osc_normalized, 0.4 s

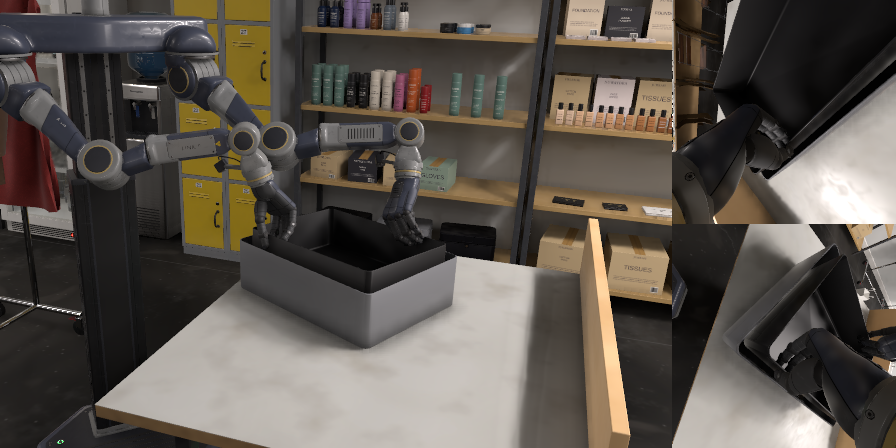R 433 274 128, 45 -27 -85, -28 86 -42, 0, tips 17 40 123, 23 54 125, 2 53 123, -12 49 121, -28 52 109. L 540 578 133, 22 41 -89, -29 89 34, 0, tips 15 -40 124, 20 -54 125, 5 -53 125, -12 -49 122, -28 -51 109. Camera 1714 -223 654, -84 43 -33, 45 89 3

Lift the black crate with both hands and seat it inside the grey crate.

[-0.001, -0.002, -0.233, 0.000, 0.000, 0.000, 1.00, 0.000, 0.000, 0.000, 0.000, 0.000, 0.000, 0.000, 0.000, 0.000, 0.000, 0.000, 0.000, 0.000, 0.000, 0.000, 0.002, -0.002, -0.229, 0.000, 0.000, 0.000, 1.00, 0.000, 0.000, 0.000, 0.000, 0.000, 0.000, 0.000, 0.000, 0.000, 0.000, 0.000, 0.000, 0.000, 0.000, 0.000]
